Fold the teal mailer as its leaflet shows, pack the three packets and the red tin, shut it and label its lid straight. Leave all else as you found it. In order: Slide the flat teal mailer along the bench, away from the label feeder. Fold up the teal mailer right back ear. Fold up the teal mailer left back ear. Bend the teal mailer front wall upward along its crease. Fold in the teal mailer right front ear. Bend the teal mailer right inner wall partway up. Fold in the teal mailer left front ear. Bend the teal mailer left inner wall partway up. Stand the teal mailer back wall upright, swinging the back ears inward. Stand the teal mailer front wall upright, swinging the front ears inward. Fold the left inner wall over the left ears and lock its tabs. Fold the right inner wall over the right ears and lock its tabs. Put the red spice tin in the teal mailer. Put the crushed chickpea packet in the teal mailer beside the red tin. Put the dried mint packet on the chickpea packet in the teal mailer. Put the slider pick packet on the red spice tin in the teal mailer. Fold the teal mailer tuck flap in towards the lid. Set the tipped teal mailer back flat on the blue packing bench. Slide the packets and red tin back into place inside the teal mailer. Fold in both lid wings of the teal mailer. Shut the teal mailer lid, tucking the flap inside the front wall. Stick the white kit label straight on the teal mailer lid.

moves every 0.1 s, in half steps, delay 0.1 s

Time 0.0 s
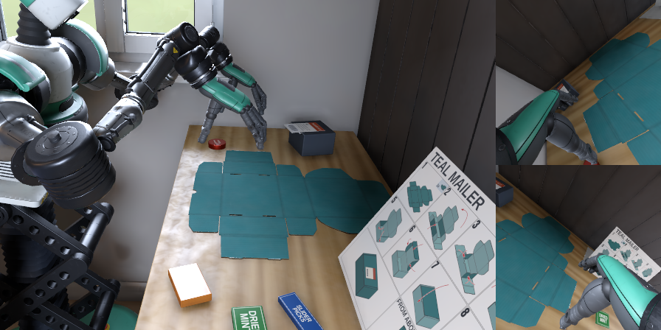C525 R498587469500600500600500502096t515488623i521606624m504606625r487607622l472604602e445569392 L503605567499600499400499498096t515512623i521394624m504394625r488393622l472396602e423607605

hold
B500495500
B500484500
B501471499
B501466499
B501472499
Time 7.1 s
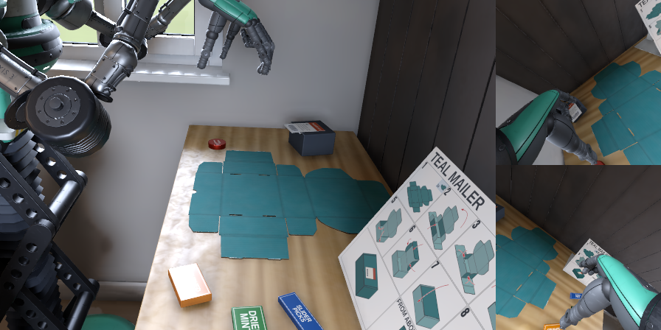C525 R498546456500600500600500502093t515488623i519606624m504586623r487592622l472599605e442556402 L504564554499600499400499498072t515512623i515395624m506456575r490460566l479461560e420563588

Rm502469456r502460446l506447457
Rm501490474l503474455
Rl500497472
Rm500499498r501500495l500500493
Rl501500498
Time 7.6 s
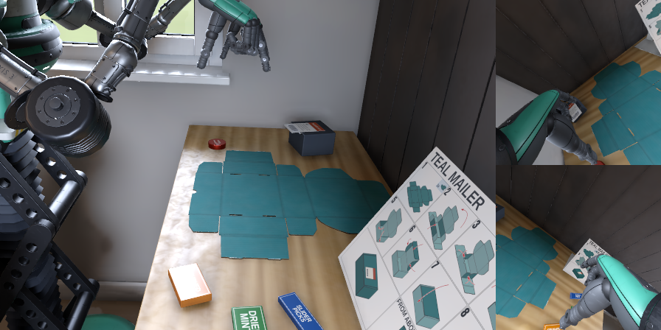C525 R498546456500600500600500502071t515488623i515605624m506544575r490540568l478539564e442556402 L504564554499600499400499498072t515512623i515395624m506456575r490460566l479461560e420563588

Rr500500499l501500498
Rl501500498
hold
Rl500500499
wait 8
R515534507494486494500t500505502i500489502e486504477 L511526499506514494500t500495502i500511502
R531568514489472488500t500511502i500483500e473514465 L523550499510528488500t500489502i500517500
R537588516487464488500t500511501i500484497e468524467 L530564499512534487500t500489501i500516497
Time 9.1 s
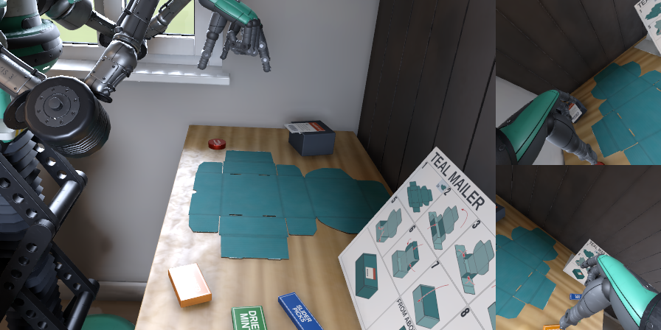C525 R499548456501600499600499505069t515488623i515603624m506543575r490540566l479539560e441556400 L505565554501600501400501501070t515512623i515397624m506456575r490460566l479461560e419563589

R539588516488464486500t500511500i500488490 L532564499512534487500t500489500i500512490
R539588516488464486500t500509496i501489484e470538489 L530566499512534487500t500491496i501511484
R539586516488464486500t500510490i501491486e471536493 L529564501513534485500t500490490i501509486
R536586517488464486500t500512483i500497493 L529564502513534485500t500488483i500503493
R537586516488464484500t500510486i500498498 L529562501513534485500t500490486i500502498
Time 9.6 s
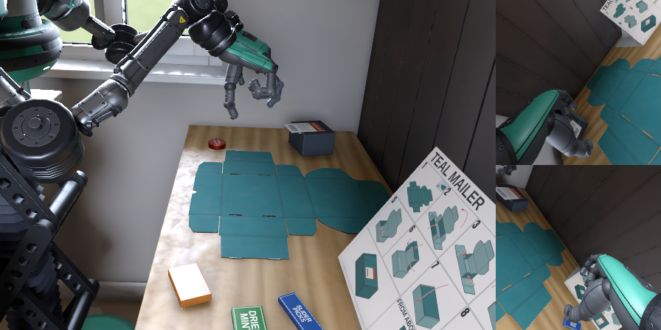C525 R510570460514598490593490536039t516507621i516578610m506543575r490540566l479539560e434563395 L513582554514599510406510532039t516493621i516422610m506456575r490460566l479461560e413568590

R537588516488464484500t499504499i500496499 L527564500512534487500t499496499i500504499m500500499
R537588516488464486500t500510503i502488496m500500497r500501498l500501498 L529564501512534487500t500490503i502512496m500500497r500499498l500499498
R539588516488464486500t500502497i500500499m500501500r500501500l501500500 L529566501512534487500t500498497i500500499m500500499r500499500l500499500
R539588516488464486500t501507495i501496499m500500499r500500499l500500499 L529564501513534485500t501493495i501504499m500500499r500500499l500500499
R538588514488464486500t501497495i499507502m500500501r500500501l500500501 L529564501513536485500t500503495i499493502m500500502r500500501l500500501
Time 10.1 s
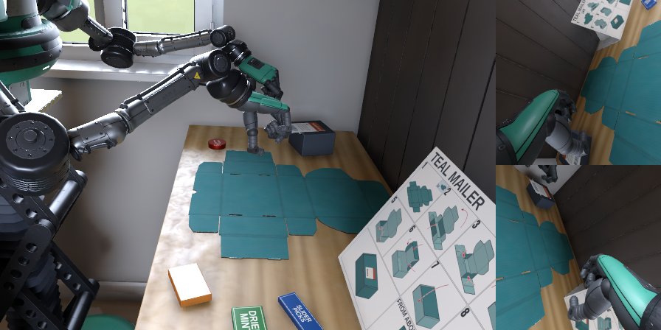C525 R520592464530594486575486564021t516520612i517570606m506543573r490540565l479539559e430568395 L521599554529595515422514560022t516480612i517430606m506456573r490459565l479461559e411570589

R538588514488464486500t500497498m500500501r500500501 L529564501513536485500t500503498m500500501
R540588514488464484500 L530566503513534485500r500500501
R541592515490466484500 L533570502514534488500
R542596513491470489500 L537582501512530489500
R543600509492478491500 L543592503509524490500
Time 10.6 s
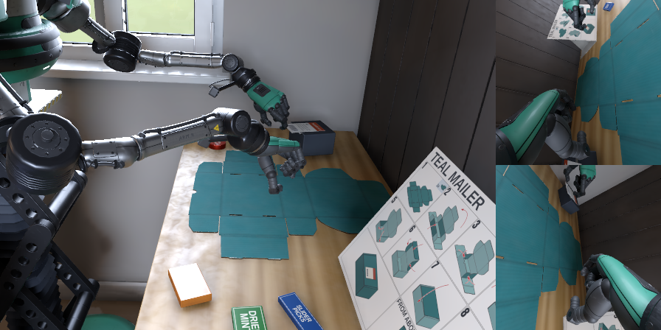C525 R531615468545588487550487586027t516518607i516577608m506544574r490540566l478539560e432569401 L529617555544589514446514583028t516483607i516423608m506456574r490460566l478461560e415571584

R544598505495488494500 L543596503506514494500
R543594503 L541590502
R530562499 L527562500
R511526499501500498500
hold
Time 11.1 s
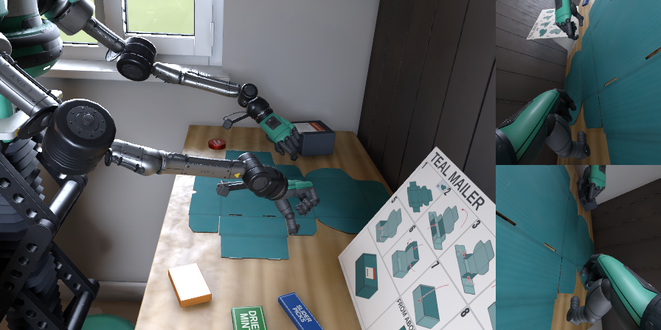C525 R541638469549586489540488591027t516517607i516577608m506544574r490540566l478539560e439569417 L540639555550586512456513589028t516483607i516423608m506456574r490460566l478461560e429572567

R498498499
L498500499
hold
hold
hold
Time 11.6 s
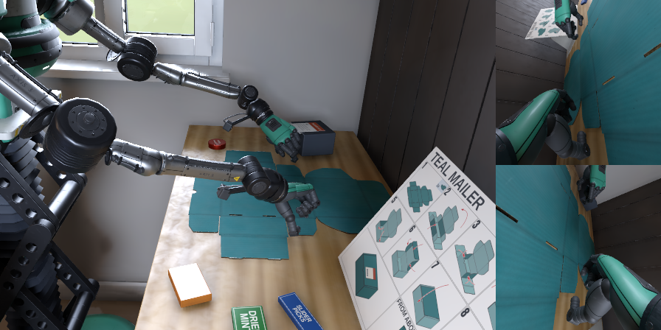C525 R542639469550586490540488591027t516517607i516577608m506544574r490540566l478539560e439569418 L540639555550586513456512589028t516483607i516423608m506456574r490460566l478461560e429572567

R498508499 L498510501
R498516499 L496520501
R498522499 L496526501
R498522499 L498524501
L498516501
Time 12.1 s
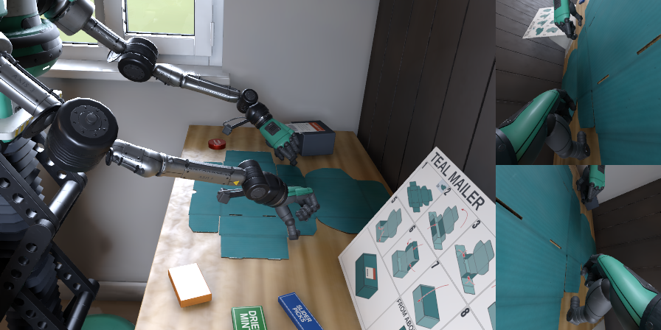C525 R541642469550586490540488591027t516517607i516577608m506544574r490540566l478539560e439570420 L539643555550586513456512589028t516483607i516423608m506456574r490460566l478461560e430572565

R498506499
R491502503 L490500497
R479502508 L480500492
R467502507t501500500 L469500493
R458502502t502500500 L462500495
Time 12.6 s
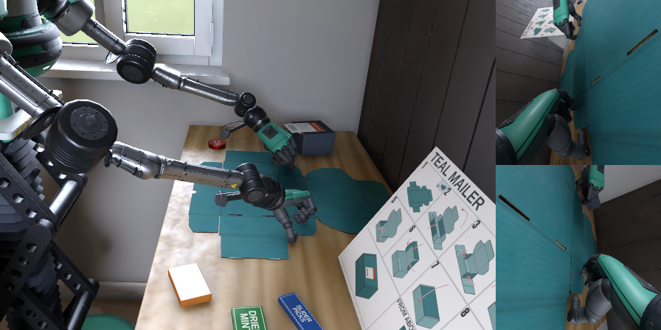C525 R540643470550586489540488591027t515518606i516577608m506544574r490540566l478539560e438571419 L537645555550586513456512589028t516483606i516423608m506456574r490460566l478461560e428574566

R454502501e474514454 L457500497
R454502499t503499500 L457500497
R456502499 L458500500
R456502499 L458502500t501500500
R456502499 L456502499
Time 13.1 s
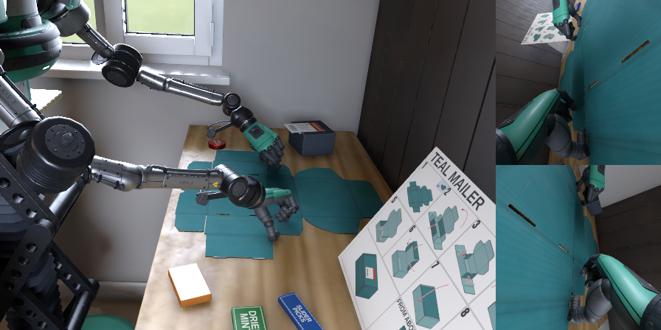C525 R529643470550586489540488591027t515518606i516577608m506544574r490540566l478539560e431575409 L527645554550586513456512589028t515483606i516423608m506456574r490460566l478461560e416579574

R456502499 L457502497
R456502499 L459502498
R456502499 L458502500t502500500
R457502497t503499501 L458502500
R456502499 L458502500
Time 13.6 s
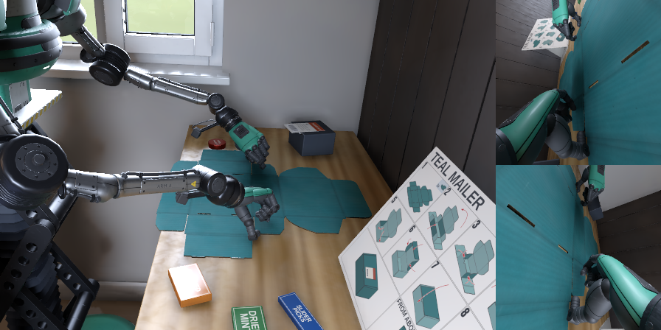C525 R518643470550586489540488591027t516518606i516577608m506544574r490540566l478539560e423579403 L516645553550586513456512589028t515482606i516423608m506456574r490460566l478461560e405580581

R456502495 L459502496t502501500
R457504491 L459502492
R457504485t502499500 L459502485
R456504480 L458504481
R456504478 L458504479t502501500
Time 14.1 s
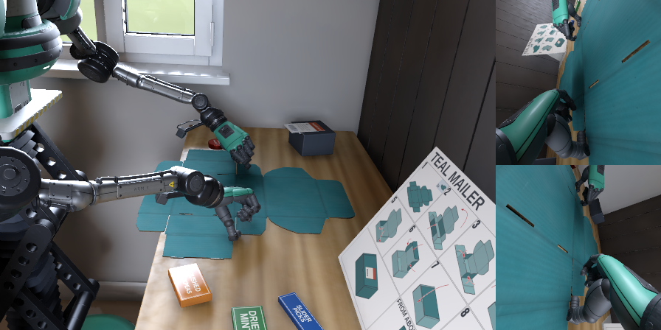C525 R508643468550586489540488591027t517518607i516577608m506544574r490540566l478539560e414582397 L505644552550586513456512589028t516482606i516423608m506456574r490460566l478461560e395580586

R456502478 L458504479
R458502481t501498500 L457504483
R460502486 L460504488
R473502492 L475504494
hold
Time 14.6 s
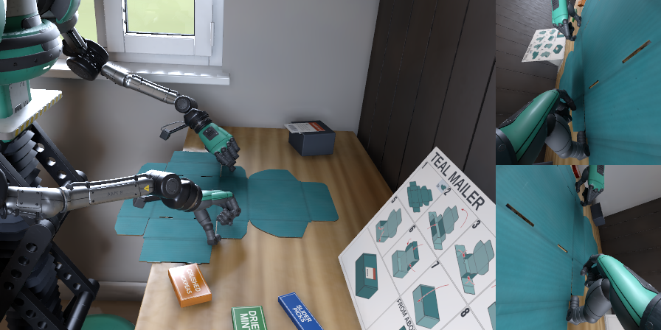C525 R497643463550586489540488591028t517517607i516577608m506544574r490540566l478539560e405582390 L495644547550586513456512589028t516483606i516423608m506456574r490460566l478461560e387579588

Lt503501500
hold
R502500501t500499500 L502502501499502502500
R511488499502494507500 L512488502497508510500
R521476500505486516500 L520476504495512515500
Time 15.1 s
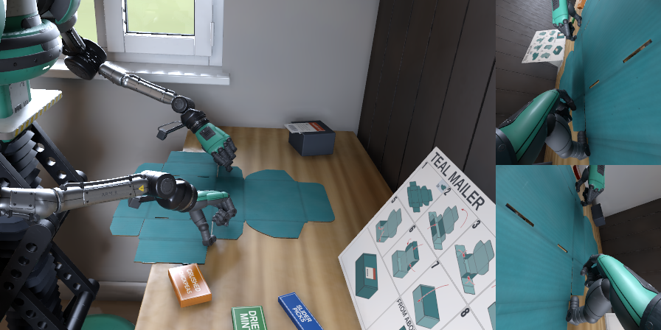C525 R496643463550586489540488591028t517517607i516577608m506544574r490540566l478539560e404582390 L493644547550586512457512589028t517483606i516423608m506456574r490460566l478461560e386579589

R520476498506482523500t500501500 L520476504494518521500t499500500
R507490496506480527500 L510490503492522527500
R499498496508478530500 L503496503491522529500t498500500
R500498494508478530500 L499498504491522529500
R501498498508478530500 L499498502493524529500
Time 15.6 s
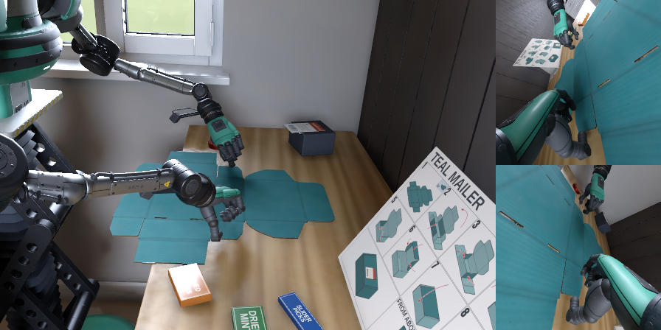C525 R498640463533594500528490596028t517517607i516577608m506544574r490540566l478539560e418570385 L496641547533594501469510595028t517483607i516423608m506456574r490460566l478461560e397576590

R500498500508478530500 L499498502493524529500
R500500500508478530500 L501500502492522527500
R500504500508478528500 L501504502492520527500
R499514502506484521500 L502514501496516520500
R499524502505490512500 L501524498498510512500
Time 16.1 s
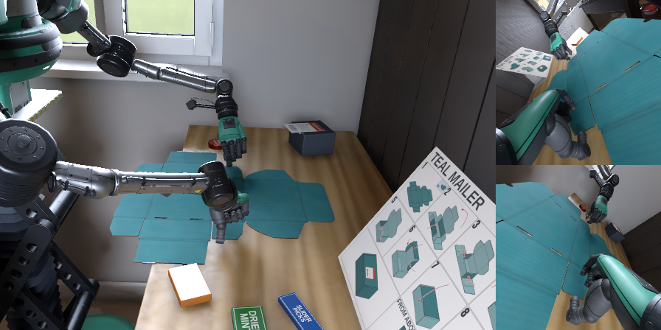C525 R497641463507599510511489599028t517517607i516577608m506544574r490540566l478539560e426569392 L495642547508599489486512598028t517483607i516423608m506456574r490460566l478461560e412574583

R498520506 L498520493
R498508512 L499508489
R498504512t499500500 L499500489500500500500
R498504512 L501500490
R500504508
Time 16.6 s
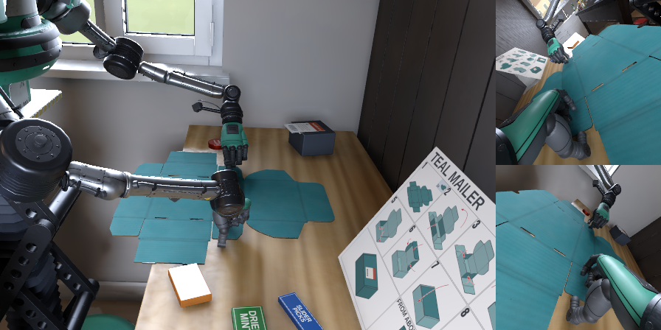C525 R496644465502599512507487599027t516517607i516577608m506544574r490540566l478539560e429571397 L494645545502599488490513599028t517483607i516423608m506456574r490460566l478461560e416575579

hold
R499504504500500500500 Lt499499500
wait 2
R499502504t500501499 L501498498
R498498506 L499494496
R498492506 L499488496t500498499
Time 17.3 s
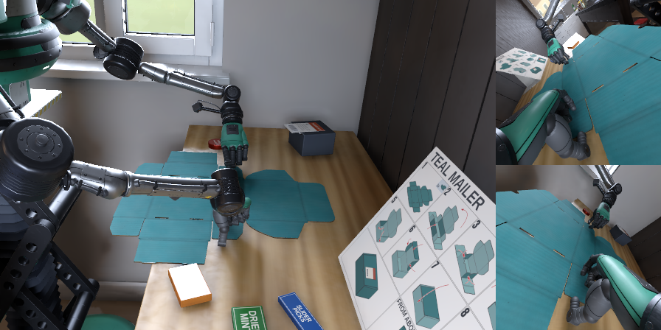C525 R496644465501599512507488599028t516517607i516577608m506544574r490540566l478539560e429571397 L494645544502599488490512599029t516483607i516423608m506456574r490460566l478461560e416575579

R500484506 L499482496
R500474508 L500476494t500497498
R498468512t500502499 L499472489
R497466516 L498468485
R499466518 L498468480
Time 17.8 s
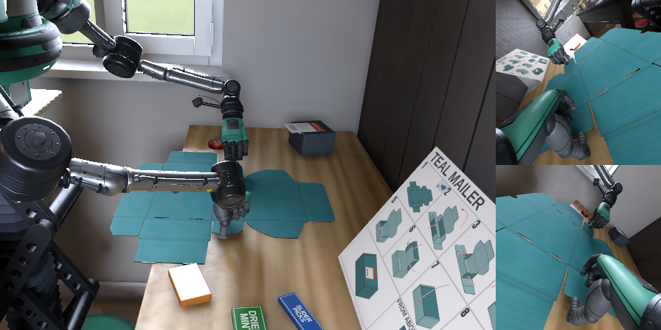C525 R497639466501599512507488599028t516516607i516577608m506544574r490540566l478539560e429569396 L495640544502599488490512599029t516483607i516423608m506456574r490460566l478461560e415574581

R497468522 L498470479
R499472525 L499474477
R499478525 L499480477t500498499e500494506
R498484520t500502499 L500484481
R499490504 L498492499
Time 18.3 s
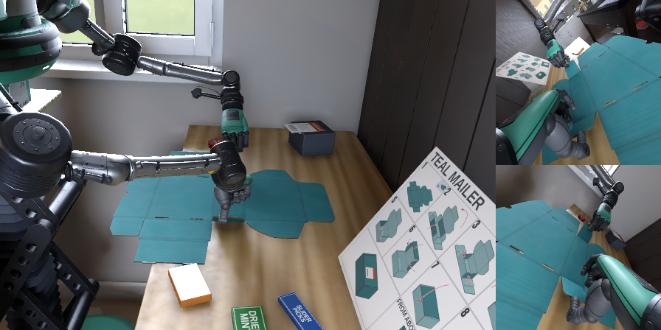C525 R496632470502599512507488599028t516517606i516577608m506544574r490540566l478539560e430567395 L495633540502599488490512599027t516482606i516423608m506456574r490460566l478461560e415573583

R499500483e498492487 L498500520
R501524463 L500522540t501501500
R501546456t500499501 L499546544t500502501
R498562466t500498501 L499562531
R500560481 L501560517
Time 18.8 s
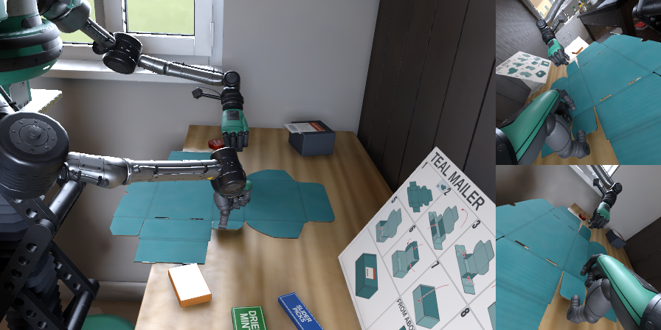C525 R496635465501599512507488599026t516519606i516577608m506544574r490540566l478539560e429567393 L494636545502599487490513599027t516481606i516423608m506456574r490460566l478461560e415572583

R500538494 L502538507
L501514504
R500500500
hold
L495496496500498500500i500501500
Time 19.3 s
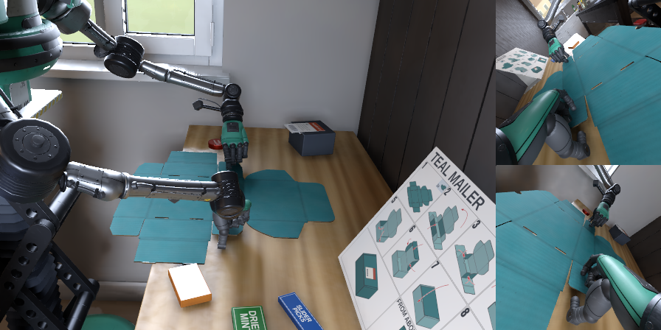C525 R496643463501599512507488599028t516517607i516577607m506544574r490540566l478539560e428570396 L494644548502599487490513599028t516483607i516423608m506456574r490460566l478461560e416574580

Ri500499500 L469480478496486499500
L443466455492474498500
R498500499 L434474428494470500500
L448492404499472502500
L459506393504472501500
